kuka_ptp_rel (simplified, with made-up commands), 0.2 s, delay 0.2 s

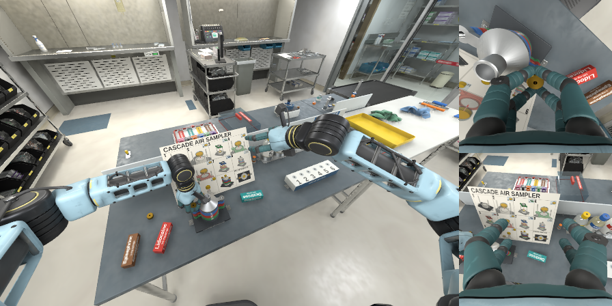R joints 55 62 -46 128 54 -63 126, 543 -160 381, 74 35 -57, 42 -91 0, 83, tips 19 -50 131, 19 49 131, -19 49 131, -19 -49 131. L joints 72 34 -90 97 74 -81 24, 460 104 132, 0 0 -100, -76 65 -1, 0, tips 19 5 130, 19 -7 131, -19 -5 131, -19 7 131. Torso joints 842. Base. Camera 138 -10 698, 73 -7 -68, -10 -100 0

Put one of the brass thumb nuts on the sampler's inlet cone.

R: PTP_REL {A1 0.08, A2 0.03, A3 0.07, A4 -0.02, A5 0.16, A6 -0.05, A7 -0.06}
R: GRIP(82.2)
L: PTP_REL {A1 1.69, A2 0.03, A3 -1.92, A4 -0.10, A5 1.65, A6 1.36, A7 -25.34}
